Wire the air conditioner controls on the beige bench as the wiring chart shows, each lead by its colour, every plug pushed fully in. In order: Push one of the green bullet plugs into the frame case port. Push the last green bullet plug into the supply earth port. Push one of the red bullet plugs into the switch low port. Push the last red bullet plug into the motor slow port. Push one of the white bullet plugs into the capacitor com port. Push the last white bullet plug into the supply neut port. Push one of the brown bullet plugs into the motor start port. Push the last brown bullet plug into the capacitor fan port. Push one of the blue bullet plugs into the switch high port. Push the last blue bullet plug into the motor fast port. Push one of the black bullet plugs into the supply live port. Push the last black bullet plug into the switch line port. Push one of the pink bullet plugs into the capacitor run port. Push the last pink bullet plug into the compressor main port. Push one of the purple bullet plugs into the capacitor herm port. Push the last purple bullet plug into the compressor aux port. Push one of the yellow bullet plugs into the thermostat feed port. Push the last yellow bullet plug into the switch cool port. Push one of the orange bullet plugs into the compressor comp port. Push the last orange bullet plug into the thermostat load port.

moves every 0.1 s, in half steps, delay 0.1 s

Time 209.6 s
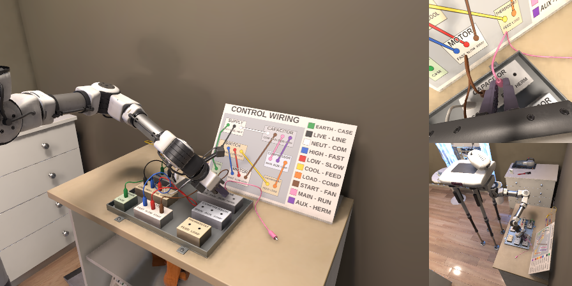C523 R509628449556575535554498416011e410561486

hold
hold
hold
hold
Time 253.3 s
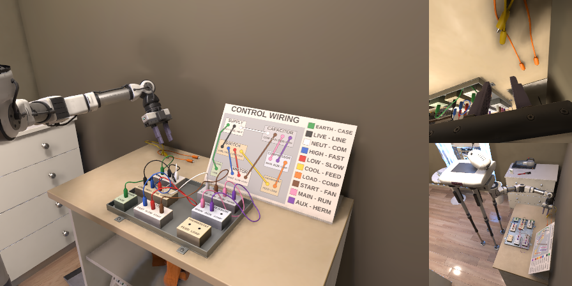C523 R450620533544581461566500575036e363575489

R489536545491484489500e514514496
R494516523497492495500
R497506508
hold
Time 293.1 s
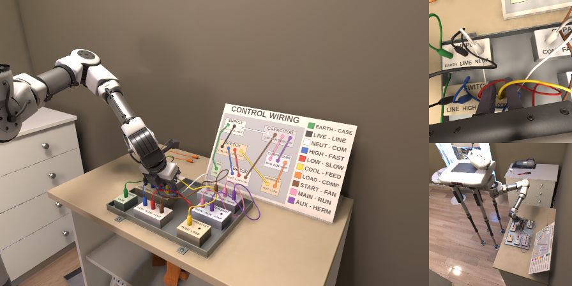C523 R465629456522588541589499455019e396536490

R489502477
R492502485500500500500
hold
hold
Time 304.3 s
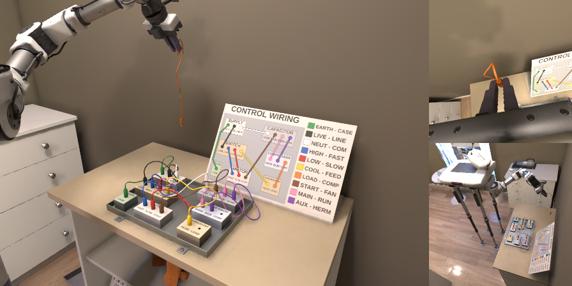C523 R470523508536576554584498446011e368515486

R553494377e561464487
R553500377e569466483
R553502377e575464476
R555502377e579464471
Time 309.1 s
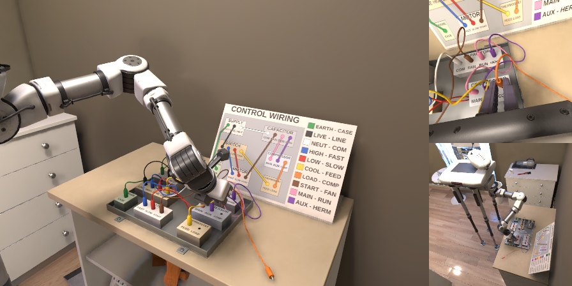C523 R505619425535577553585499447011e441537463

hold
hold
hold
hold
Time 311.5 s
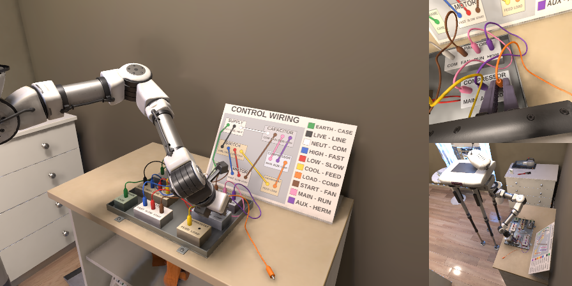C523 R505628425535576554585499447011e443543462

hold
hold
hold
hold
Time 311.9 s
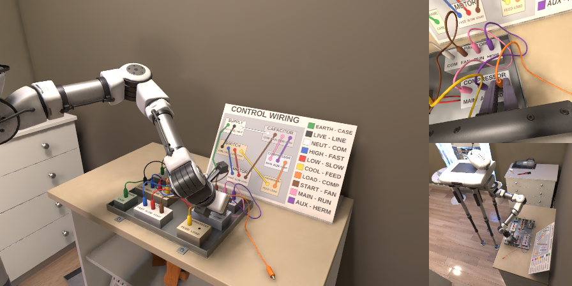C523 R505628425535576554585499447011e443543462

hold
hold
hold
hold
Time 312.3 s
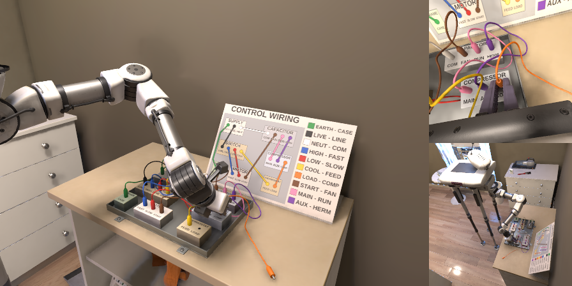C523 R505628425535576554585499447011e442543462

hold
hold
hold
hold
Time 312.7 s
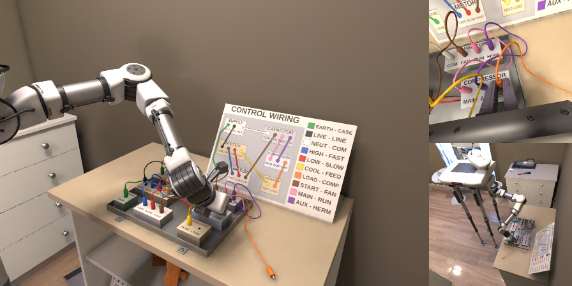C523 R505628425535576554585499447011e442543462

hold
hold
hold
R501508498497500501500
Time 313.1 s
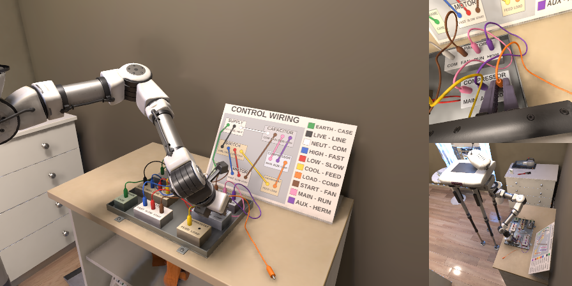C523 R505628425535576554585499447011e442543462

R500502500500500500512
R500500500
hold
hold
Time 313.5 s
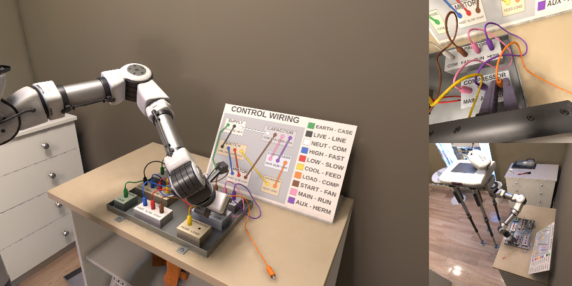C523 R505628425535576555585499447011e442543462

hold
hold
R499496497
R492478485e504486493
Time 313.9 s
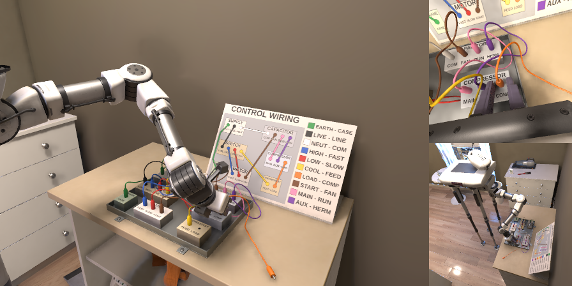C523 R505628425535576554585499447023e442543462

R484452472498498499500e503470492
R485416468495496503500e495452496
R493392470489494507513e487444500
R508382471479488512500e484450503
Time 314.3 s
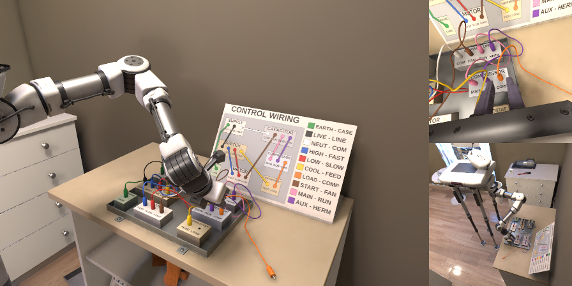C523 R503612419533579552586498449023e441534462

R518394466467480518500e492470499
R530436453450472524500e505510497
R538482441436468527500e519550494
R543522434430466525500e520580496
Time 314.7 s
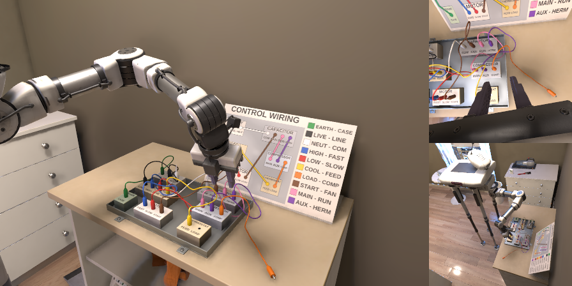C523 R508597409511596526594498466036e442535461

R545544433428464520500e516592497
R548558432427464516500
R550566430425462509500
R552572431425462505500
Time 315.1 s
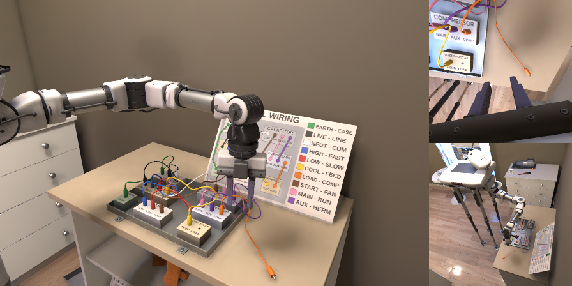C523 R518607395498597475600500492036e444556460

R555572436426464501500e478624497
R554566440430466494500e471620492
R549558447437468492500e467616485
R539546458451474490500e470596484
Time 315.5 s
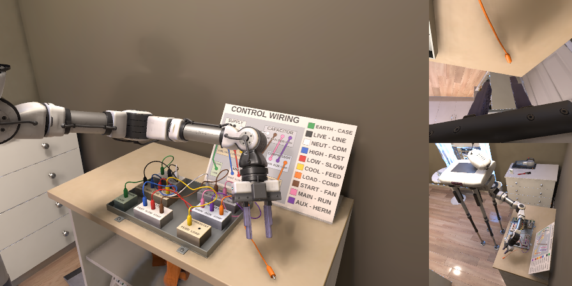C523 R529620383511573433599501517036e440581458

R528532473467482491500
R515516486483490494500
R504506495
hold
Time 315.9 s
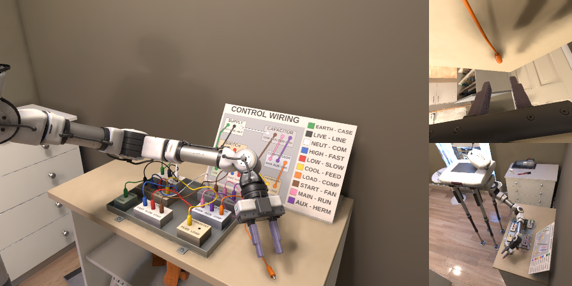C523 R533624379519561423597501525036e437589456

hold
hold
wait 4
R503518499
R504536499502498501500
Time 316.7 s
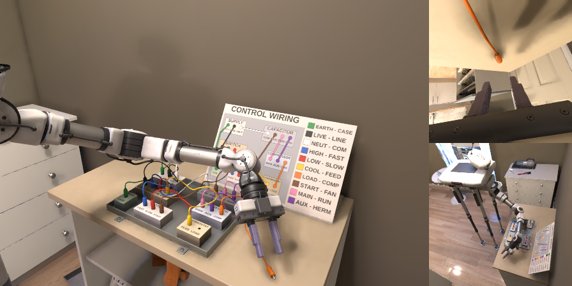C523 R533624379519561423597500525036e437589456

R507546498504498501500
R507546498504498501500
R503542499
R500534500
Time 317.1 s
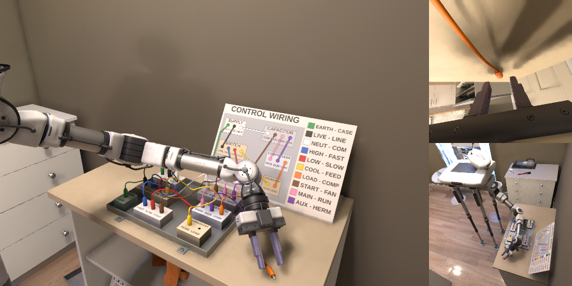C523 R534635379520563425597501526036e437593453

R499520502
hold
hold
R500502500502500501464
hold
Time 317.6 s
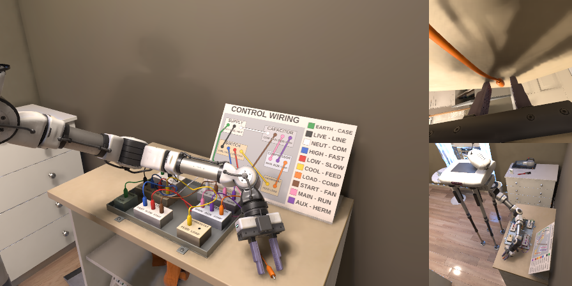C523 R534637379520563425596501526036e437594452

hold
hold
hold
hold
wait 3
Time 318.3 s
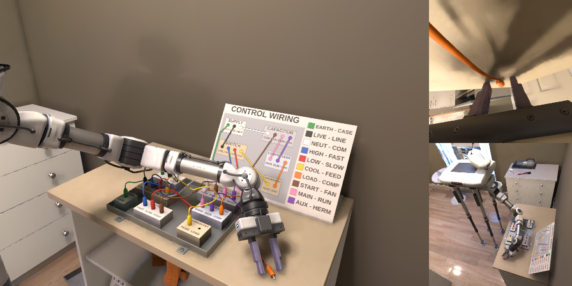C523 R534637379520563425596500526029e437594452

hold
hold
hold
R497476501
R490450505506502502500e505466523
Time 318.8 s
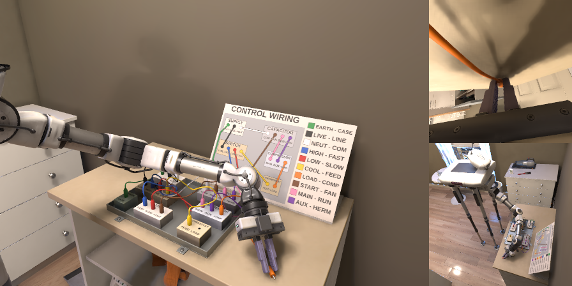C523 R534637379520563425596500526012e437594452

R467432518528514505500
R441432531550528508500
R427442541565534509500
R425452547569536508500e525382519
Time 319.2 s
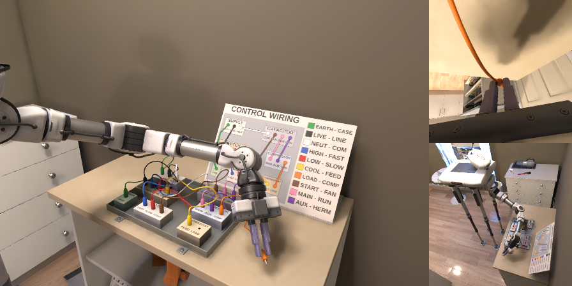C523 R526624383509580441599499514012e440576460

R427456549573536503500e525382508
R429454550572538499500e518386502
R429452550572538492500e511392499
R433450549571536488500e506398494
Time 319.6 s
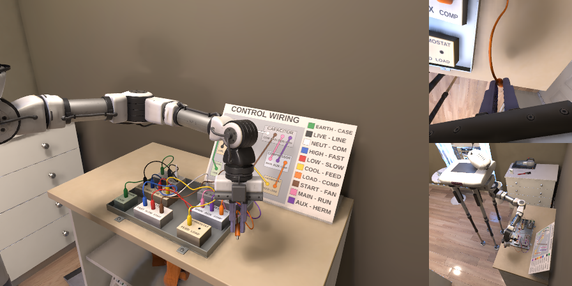C523 R510615393500599486599498487012e443552462

R437452549571536483500e501400492
R440458548570536481500e497408489
R443470544567536476500e496416486
R448490537562536472500e500436481
